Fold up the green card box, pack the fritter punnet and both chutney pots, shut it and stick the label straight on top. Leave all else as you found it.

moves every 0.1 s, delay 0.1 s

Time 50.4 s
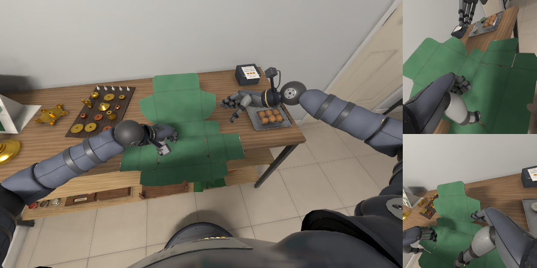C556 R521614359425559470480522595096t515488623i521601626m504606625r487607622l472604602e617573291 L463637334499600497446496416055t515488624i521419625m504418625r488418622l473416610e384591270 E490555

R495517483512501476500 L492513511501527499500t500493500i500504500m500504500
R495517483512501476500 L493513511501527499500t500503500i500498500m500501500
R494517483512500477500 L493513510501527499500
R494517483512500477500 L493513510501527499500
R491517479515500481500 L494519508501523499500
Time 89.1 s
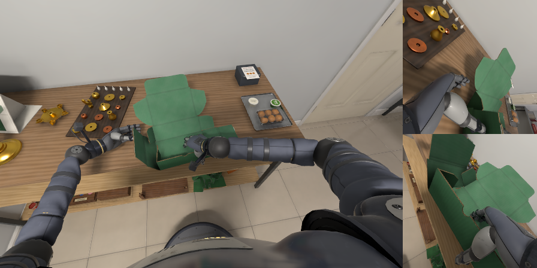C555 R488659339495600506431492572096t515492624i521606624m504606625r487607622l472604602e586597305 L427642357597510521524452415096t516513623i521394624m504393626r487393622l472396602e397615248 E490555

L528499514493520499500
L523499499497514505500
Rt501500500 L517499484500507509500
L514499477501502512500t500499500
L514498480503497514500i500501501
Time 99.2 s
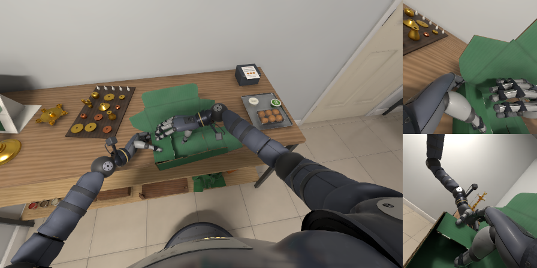C556 R465638343441580485423439480096t516488623i521606624m504606625r487607622l472604602e563610300 L449646347589536528536482408096t518512622i521401626m504393626r488393622l472396602e395616234 E490555

hold
hold
Li500503500
hold
Li500502500
hold
hold
hold
Li500502501
Li500503501
Li499504501
hold
hold
hold
Li500503501
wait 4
Li500503501
Li500503500
Li500503500
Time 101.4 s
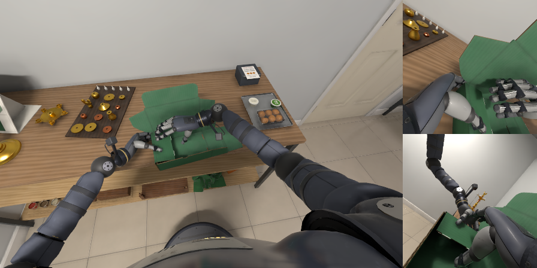C556 R465638343442580485423439480096t516488623i521606624m504606625r487607622l472604602e563610300 L449646347589536528536482408096t518512622i521400626m504393626r488393622l472396602e395616234 E490555

Li500502500
Li500501500
hold
hold
hold
Li500502501
Li500503501
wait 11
Li500504501
hold
hold
hold
hold
Li499503501
hold
hold
Li500504501
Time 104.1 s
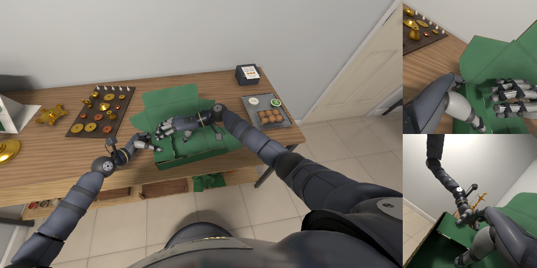C556 R465638343442580485423439480096t516488623i521606624m504606625r487607622l472604602e563610300 L449646347589536528536482408096t518512622i521402626m504393626r488393622l472396602e395616234 E490555

Li500503500
Li500502500
Li500501500
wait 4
Li500502501
hold
Li500503501
hold
Li500504501
Li500502500
Li500501500
hold
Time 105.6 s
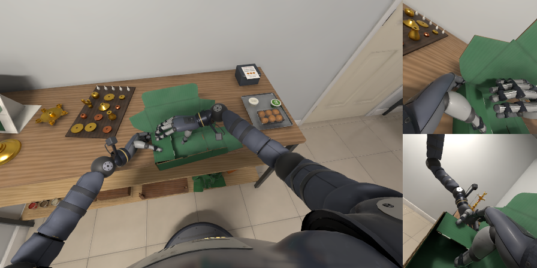C556 R465638343442580485423439480096t516488623i521606624m504606625r487607622l472604602e563610300 L449646347589536528536482408096t518512622i521400626m504393626r488393622l472396602e395616234 E490555

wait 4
Li500502500
hold
hold
hold
Li499502501
Li499503501
hold
R501505501500500501500t499512502i500491501m500491500r500492500l500494503 L499502501t496491503i500502501m500509500r500508500l500506503
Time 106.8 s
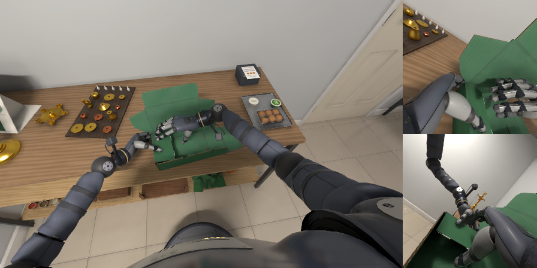C556 R465638343442580485423439480096t516488623i521606624m504606625r487607622l472604602e563610300 L449646347589536528536482408096t518512622i520401626m504393626r488393622l472396602e395616234 E490555

R504514502499500502500m500488500r500488500l500491505 L499502503t497489503i501499500m500512500r500512500l500509505
R507521502499500503500m500488500r500488500 L498502504t497489502i501499499r500512500
R507523502499501503500t500505500i500495500m500495500r500495500l501495503 L498502505i500498500m500511500r500512500l500506503
R505521502499501503500t500504500i500497500m500499500r500497500 L498502505t496489500m500511499r500498500l501508503
R503516500t501512501i500493501m500498500 L498502504t495487500i500498500m500511500l501509502
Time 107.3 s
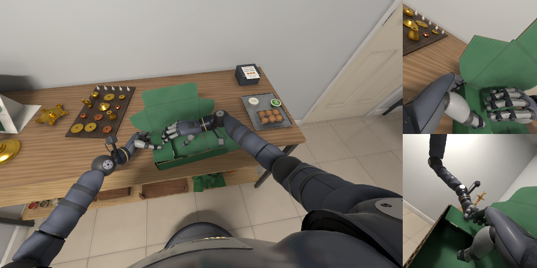C556 R468647344438577484426436481079t515501624i521595625m504594625r488594622l472595607e561612298 L448646348589536528536483408087t520505624i521399625m504408626r487406622l472406607e395616235 E490555

R501513500500500501500t501500500i500498500m500499500 L497500505497501500500t495486500m500498500l500511501
R500512500500500501500t500498500 L495498507492505499500t495486500l500505500
R500510500 L493496509489507497500t496491500i500505501m500502499r500501500l500494499
R500509500t499495499m500499500 L493494511488508497500t499477498i500515502m500511499r500503501l500493500
Rt499492499 L486494508488506497500t501464493i499524502m501516498r500506501l500497500
